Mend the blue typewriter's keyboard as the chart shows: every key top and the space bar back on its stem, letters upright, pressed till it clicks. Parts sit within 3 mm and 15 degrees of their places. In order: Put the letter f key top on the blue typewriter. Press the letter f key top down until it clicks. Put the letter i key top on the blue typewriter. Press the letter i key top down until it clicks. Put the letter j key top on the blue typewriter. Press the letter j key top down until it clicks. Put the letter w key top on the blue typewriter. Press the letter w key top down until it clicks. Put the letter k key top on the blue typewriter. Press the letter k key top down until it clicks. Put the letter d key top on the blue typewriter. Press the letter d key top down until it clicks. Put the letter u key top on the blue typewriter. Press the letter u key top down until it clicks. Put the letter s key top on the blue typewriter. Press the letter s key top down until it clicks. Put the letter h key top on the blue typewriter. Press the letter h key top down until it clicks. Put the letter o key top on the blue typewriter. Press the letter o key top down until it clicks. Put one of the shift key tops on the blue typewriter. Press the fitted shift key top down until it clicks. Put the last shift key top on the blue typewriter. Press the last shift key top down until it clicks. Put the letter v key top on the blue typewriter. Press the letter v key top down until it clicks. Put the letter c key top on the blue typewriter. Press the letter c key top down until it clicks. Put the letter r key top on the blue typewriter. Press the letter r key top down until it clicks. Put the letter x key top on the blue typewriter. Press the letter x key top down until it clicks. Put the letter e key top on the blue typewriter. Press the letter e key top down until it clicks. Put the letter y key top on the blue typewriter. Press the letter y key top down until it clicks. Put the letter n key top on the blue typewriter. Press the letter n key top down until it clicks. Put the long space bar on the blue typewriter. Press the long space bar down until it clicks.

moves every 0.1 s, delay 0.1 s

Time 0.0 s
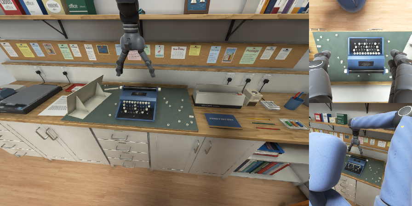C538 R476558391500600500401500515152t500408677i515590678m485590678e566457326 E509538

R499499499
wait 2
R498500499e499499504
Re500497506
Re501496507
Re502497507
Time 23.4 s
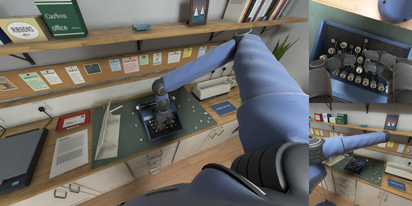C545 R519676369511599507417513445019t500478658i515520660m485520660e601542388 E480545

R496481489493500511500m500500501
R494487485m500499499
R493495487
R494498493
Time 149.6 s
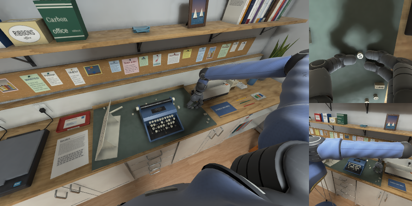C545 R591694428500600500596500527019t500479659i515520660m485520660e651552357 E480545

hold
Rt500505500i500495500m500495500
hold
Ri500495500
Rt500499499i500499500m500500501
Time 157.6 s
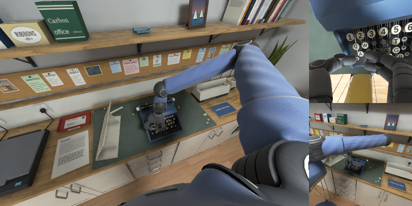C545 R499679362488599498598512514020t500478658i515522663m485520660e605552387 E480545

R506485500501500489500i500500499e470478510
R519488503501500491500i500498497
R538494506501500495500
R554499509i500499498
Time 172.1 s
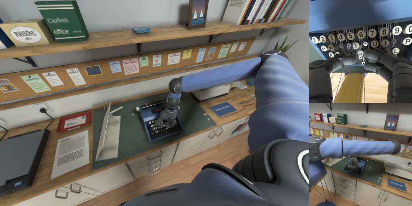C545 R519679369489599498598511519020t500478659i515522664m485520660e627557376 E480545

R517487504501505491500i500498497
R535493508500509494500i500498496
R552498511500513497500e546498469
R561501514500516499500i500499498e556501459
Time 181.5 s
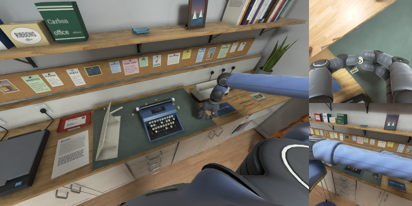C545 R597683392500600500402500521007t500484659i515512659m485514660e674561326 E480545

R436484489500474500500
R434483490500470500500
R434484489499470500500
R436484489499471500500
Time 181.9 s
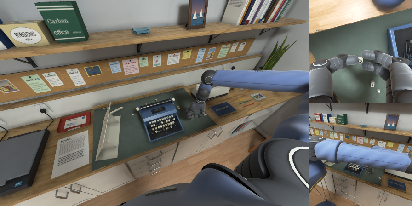C545 R571677388500600500402500482007t500484659i515512659m485514660e663562343 E480545

R435484489500472500500e464502543
R437485489500478500500e460500543
R439488490500486500500e459499541
R449498491499494500500e463493535
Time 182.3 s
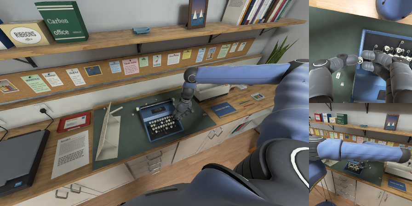C545 R545671383501600501412501452007t500484659i515512659m485514660e646562361 E480545

R460509493e467489529
R478514496e478487518
R492515497e492491507
R499509498e501496500
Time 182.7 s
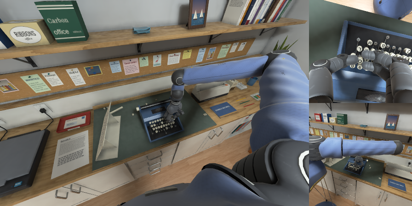C545 R535676381501600500413501450007t500484659i515512659m485514660e635557371 E480545

R500503499e504499498
hold
hold
R499499499
R499500500
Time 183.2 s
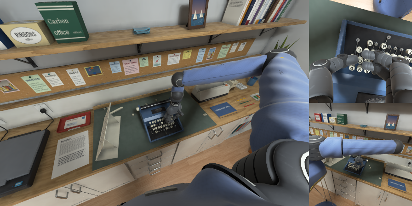C545 R535678382500600500413500451007t500484659i515512659m485514660e634557371 E480545

R499501500
R499501499
R500501498
hold
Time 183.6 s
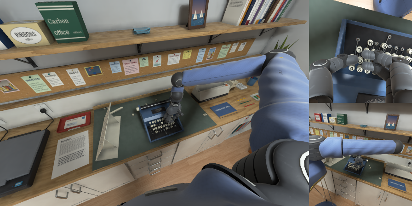C545 R534679382500600500413500451007t500484659i515512659m485514660e634557371 E480545

hold
Rm500497499
Rm500498499
Rt500501500m500499500
Rt500499500i500501500m500501500
Rt500497500i500503500m500502500
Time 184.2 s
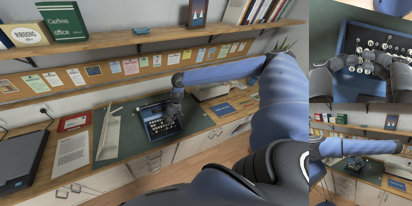C545 R535679382500600500413500451007t500484659i515512659m485514660e634557371 E480545

Rt500496500i500504500m500504500
Rt500495500i500505500m500505500
Rt500496500i500506501m500505500
Rt500497500m500503500
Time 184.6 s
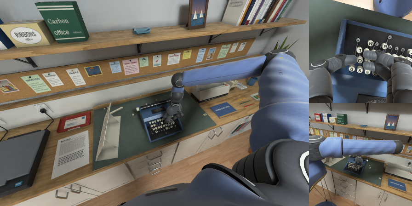C545 R535679382500600500413500451016t500479659i515517659m485519660e634557371 E480545

hold
hold
R500498499501500499500t500501500
R505494500503500495500t500501500
R511491500505500492500
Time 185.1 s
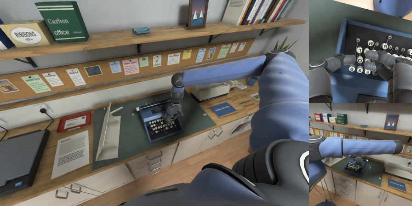C545 R535679382501600501413502451019t500478659i515519660m485520660e633557372 E480545

R512492501505500491500
R510497500504500493500
R505504500e484474509
R501509499e486474508
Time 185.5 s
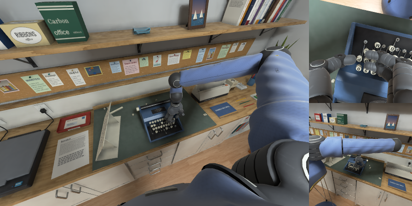C545 R540677383511599507414513451019t500478659i515519660m485520660e630555374 E480545

R500507500e490484505
Re498498501
R501498498
R501492499m500503504
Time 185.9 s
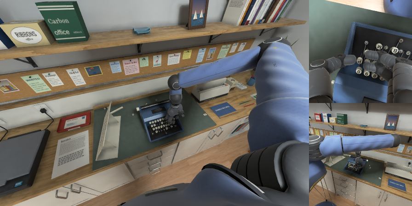C545 R540680383512599507414514451018t500478659i515519660m485518658e627548376 E480545

R500492498m500503503
R499494498500500499500m500501501
hold
Rm500499499
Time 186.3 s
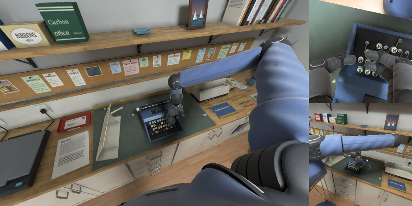C545 R540678383512599507414514451019t500478659i515519660m485521661e626548376 E480545

R499498499500500501500t500496500i500504500m500503499
R500492500497500505500t500492500i500508500m500507499
R502486502495498509500t500493500
R506484513495490509500
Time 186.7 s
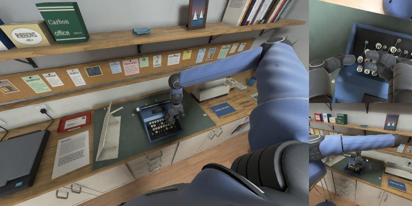C545 R540676383508600504414509450028t500474659i515524660m485524660e633548372 E480545

R511485524496481506500
R514486537498472503500
R516486544499466501500e509491492
R519490547500464500500e504491496
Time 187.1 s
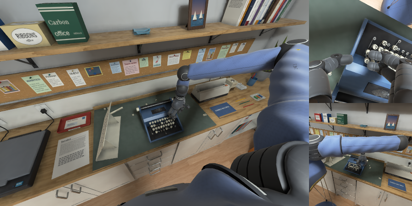C545 R545671395500600500433500426034t500471659i515527660m485527660e640545366 E480545

R519494548501463500500e501494499
R520502545501463500500e497498502
R519517544501464500500
R517528540501468500500
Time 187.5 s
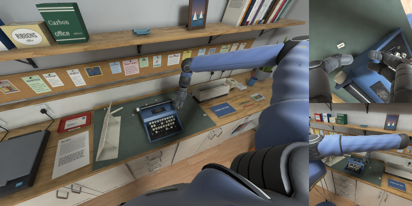C545 R553670415500600499480499402034t500471659i515527660m485527660e639544367 E480545

R514531534502473499500
R510528527502479500500
R506522516502486500500
R504515508501492500500
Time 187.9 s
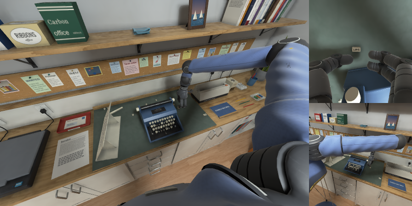C545 R559683429500600499516499401034t500471659i515527660m485527660e635548370 E480545

R501507502501496500500e496502503
hold
hold
hold
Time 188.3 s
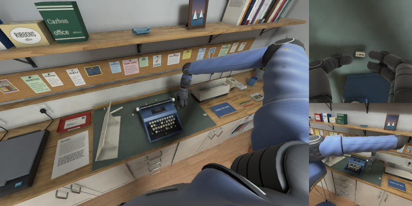C545 R559685431500600500521500402034t500471659i515527660m485527660e634547371 E480545

R500508498
R500517498
R500521498
R500518499
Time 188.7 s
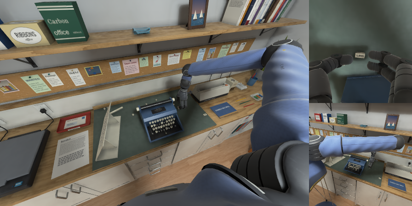C545 R559690431500600500521500402034t500471659i515527660m485527660e632550372 E480545

R500512499
R500507499501501500500
R499502499
R499500498
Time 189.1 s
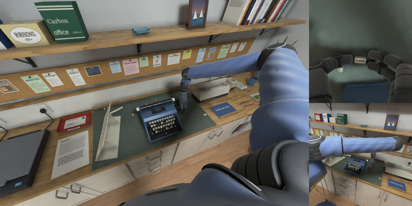C545 R560696430500600500520500402034t500471659i515527660m485527660e632552372 E480545

hold
hold
Rt500505500i500496500m500496500
Rt500506500i500495500m500495500
Ri500495500
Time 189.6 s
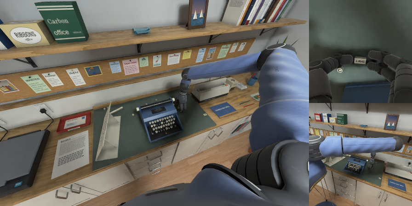C545 R559696430500600500520500402031t500473659i515526660m485526660e632552372 E480545

Rt500503500i500495500m500495500
Rt500502500
Rt500498500i500499500m500499500
Rt500500499i500499499m500499499
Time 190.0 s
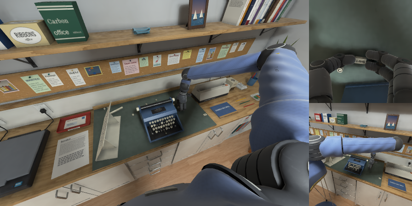C545 R559696430500600500520500402022t500477659i515521660m485522660e632552372 E480545

Rt500500498m500498499
R500498499t500503498i500497499m500496499
R500495499t500503499
R499491499
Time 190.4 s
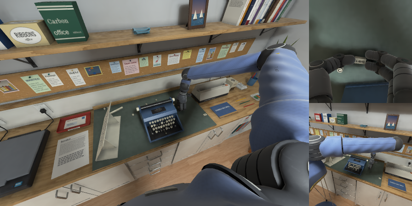C545 R560696430500600500520500402022t500476658i515519659m485521660e632552372 E480545

R499485498
R499480498t500503499i500499500m500495498
R499480499e501491499
R499483499t500504499
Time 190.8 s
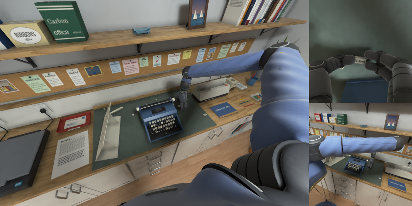C545 R560691430500600501520501402020t500477658i515518659m485522660e633550371 E480545

R499490499
R500496499
Rt500503499
hold
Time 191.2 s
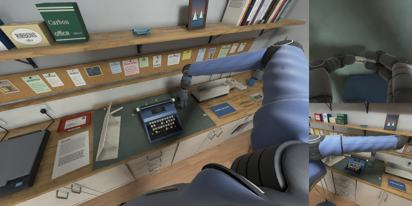C545 R560688430500600500520500402020t500477659i515517659m485522660e634549371 E480545

R499496497500501500500t500502499m500496499
R496487488500507500500i500501501
R492476476500515499500
R488464463500523499500t500501500m500497499
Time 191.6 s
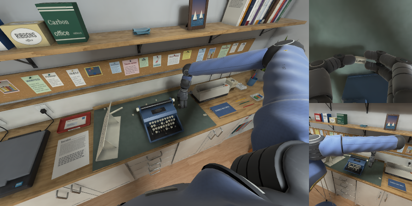C545 R559686429500600500516500401020t500477659i515517659m485521661e635548370 E480545

R486458455499528500500
R485460452499530500500e515490487
R485471451499531500500i500501500
R483488448499533500500
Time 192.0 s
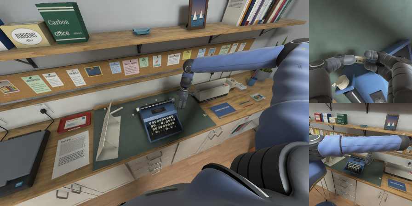C545 R554671412500600501479501402021t500476659i515518660m485521661e642545364 E480545

R483504445498535500500t500501499m500498499e503507498
R483513443498536500500e500508501
R482515443499536500500
R484519449499532500500
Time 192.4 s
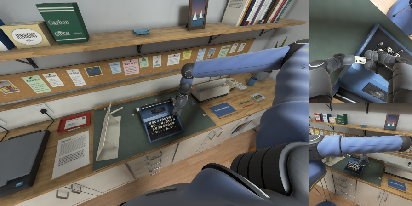C545 R546671388500600501430501428021t500476659i515519660m485521661e643547364 E480545

R488526459499526500500
R492527474499517500500t500502499
R496523487
R499513495500502501500e500505500
